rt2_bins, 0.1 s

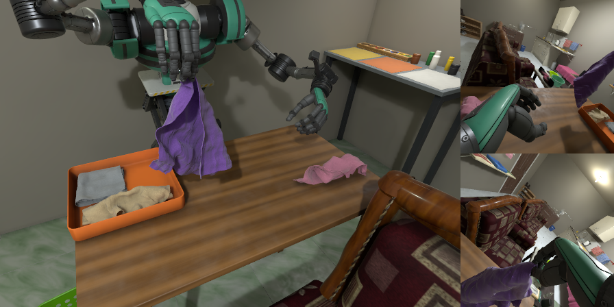R 654 -173 373, 26 -6 -96, 96 13 25, 0, tips 15 42 123, 20 55 125, 4 55 125, -13 50 121, -27 52 110. L 572 177 154, -6 -85 -52, -99 10 -3, 35, tips 15 -22 124, 21 -72 126, 4 -72 125, -13 -72 122, -28 -75 109. Base. Camera 1140 -333 541, -73 38 -56, 46 89 1

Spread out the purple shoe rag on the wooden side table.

0 124 136 135 128 128 124 254 128 128 128 128 128 128 128 128 128 128 128 128 128 128 128 127 128 129 126 128 126 162 128 128 128 128 128 128 128 128 128 128 128 128 128 128 128 128 128 128
